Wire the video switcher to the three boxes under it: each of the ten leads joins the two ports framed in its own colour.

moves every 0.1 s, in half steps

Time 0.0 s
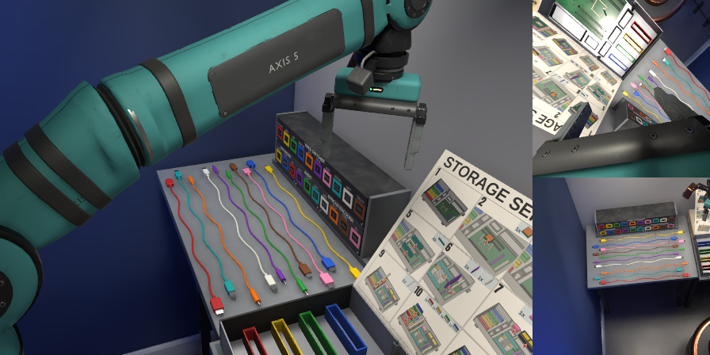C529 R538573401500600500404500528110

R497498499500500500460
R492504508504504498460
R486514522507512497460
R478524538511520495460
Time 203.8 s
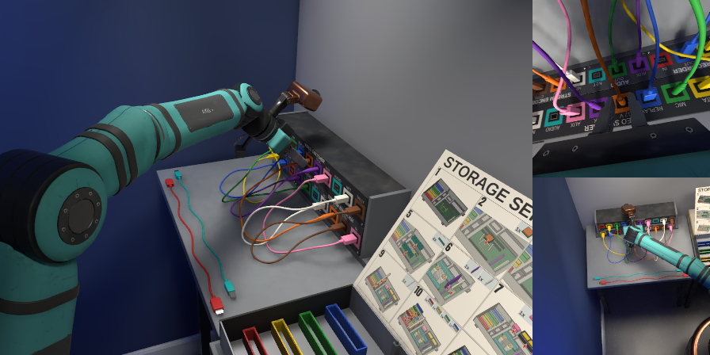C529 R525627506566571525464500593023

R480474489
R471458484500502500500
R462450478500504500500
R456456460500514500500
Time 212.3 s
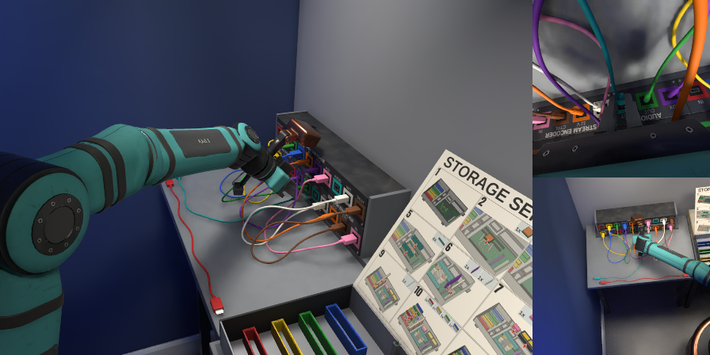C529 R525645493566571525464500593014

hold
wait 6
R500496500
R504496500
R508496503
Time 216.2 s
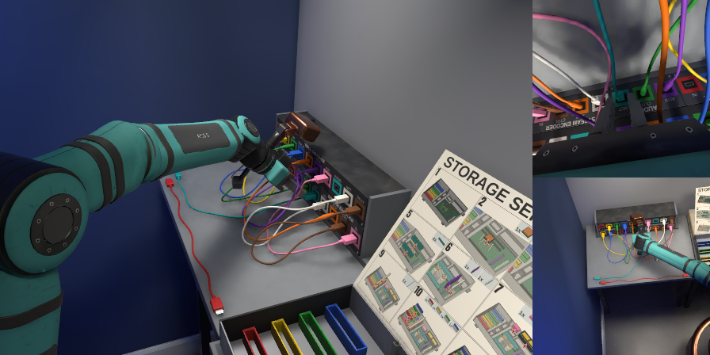C529 R522640493566571525464500593024

R444406507
R454396510
R466400507500498500500
R467418508500492500500
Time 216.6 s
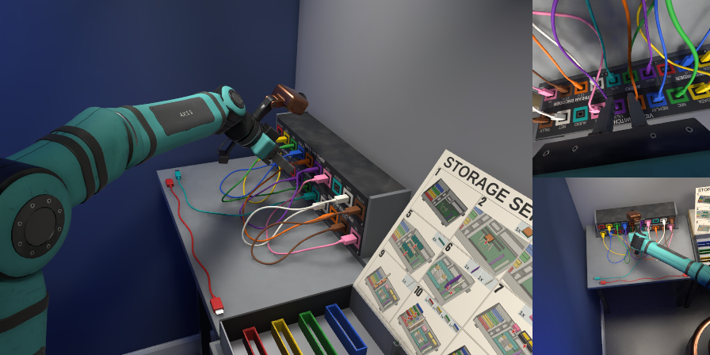C529 R515624495566571526463500593024

R463440514500486500500
R451466522500478500500
R441488531502470499500
R429506538502464499500
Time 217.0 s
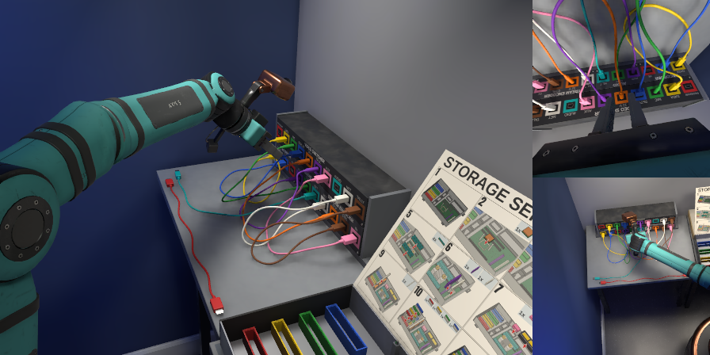C529 R507618499562571534451501587024

R420518542501458502500
R417522544501456502500
R415524545501454502500
R414524547502454499500
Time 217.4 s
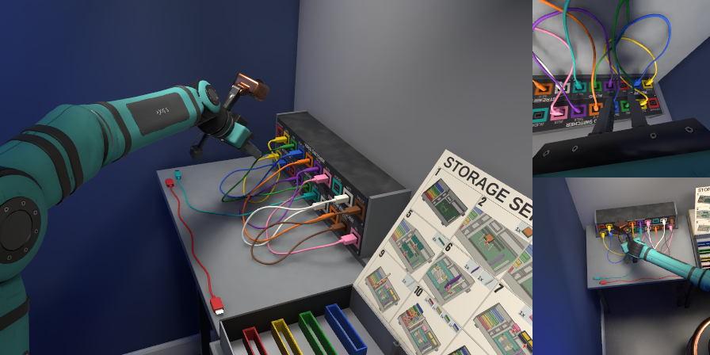C529 R492622507551571549430500572024

R414526547500454500500
R414526547501454502500
R412524548501452502500
R412526548501452502500
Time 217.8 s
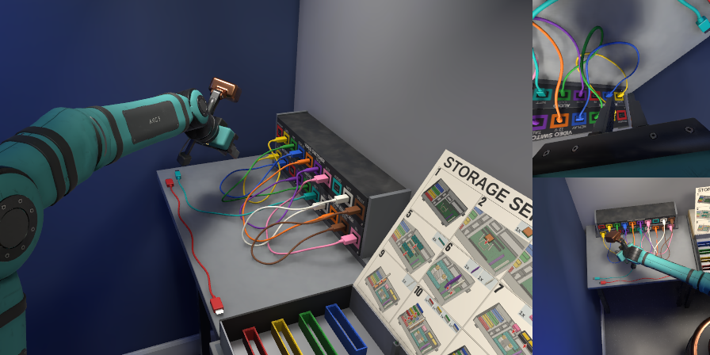C529 R478627516536571561413501550024

R414526547501452502500
R414526547501454502500
R413524545503454501500
R413524545503454501500
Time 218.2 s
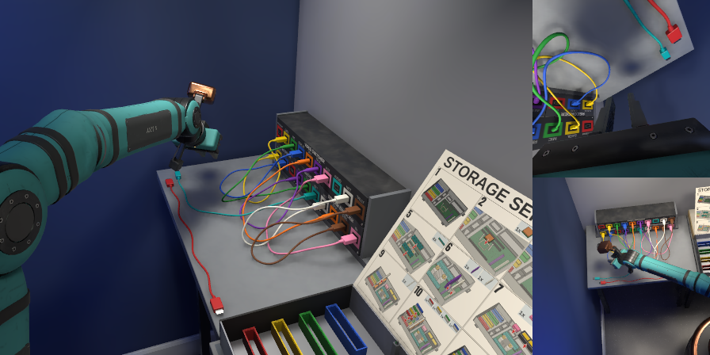C529 R463632524518571568403501525024

R413526545501454502500
R416528546501452502500
R417530546501452502500
R425532542501456502500
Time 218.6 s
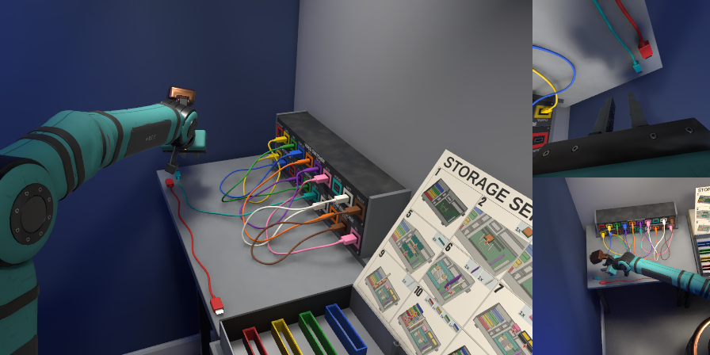C529 R450636531501571570400500501024

R436536537501460502500
R453538532500466500500
R468540525500470500500
R480542520501476502500
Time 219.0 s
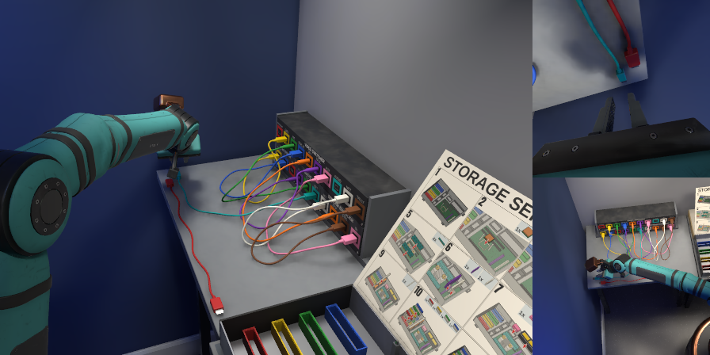C529 R440644538485571569403501478024

R489540516501480502500
R495528509
hold
R499500498500498500500
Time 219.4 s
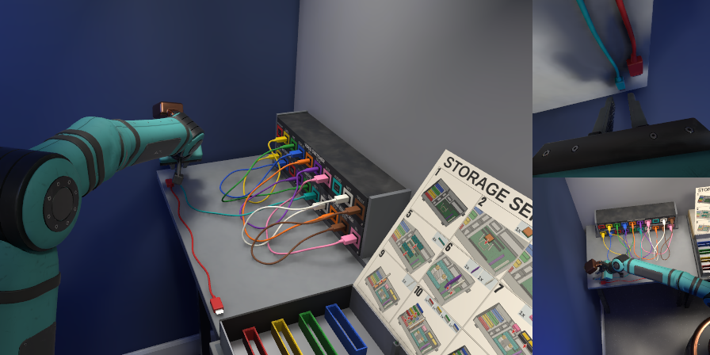C529 R439649539480571568404500471024

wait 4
R501498497
hold
hold
R501506497500498500500
R498518496501496502500
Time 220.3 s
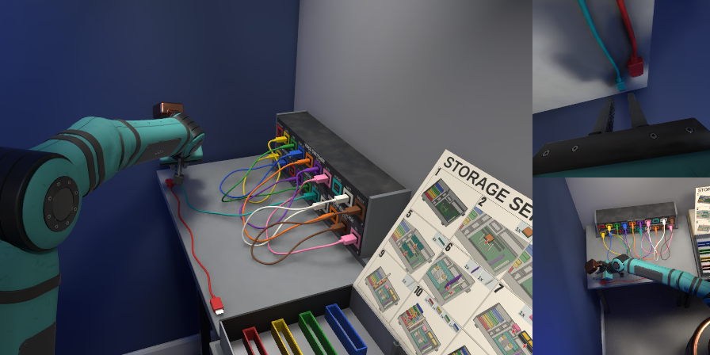C529 R440649539479571567404500470024

R498530496
R497532497
R497528499500498500500
R499520498
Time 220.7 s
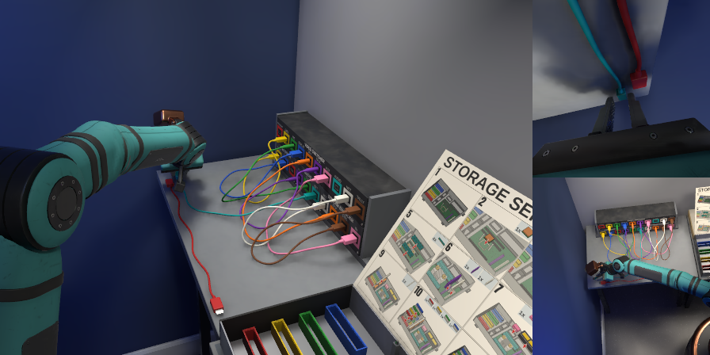C529 R439655539478571567405500469024

R499512498
hold
hold
R499500498500500500476
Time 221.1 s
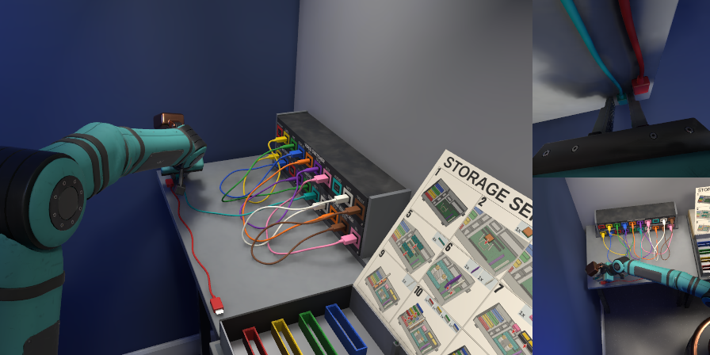C529 R439656539477571567405500468024

hold
hold
R498500496
R498496496
R501484497500506500500
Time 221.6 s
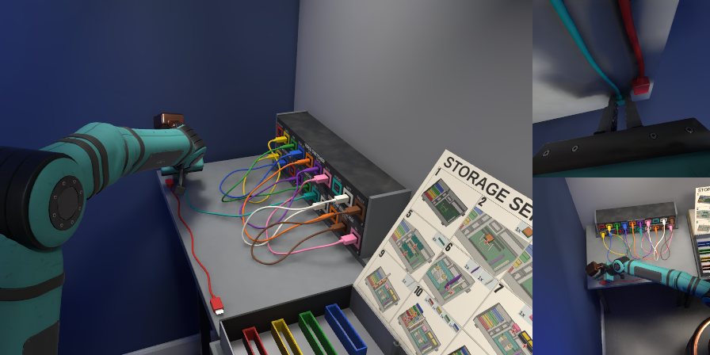C529 R439656539478571567405500469014

R505466496500514500500
R508440494500524500500
R514422492500532500500
R525412487500540500500
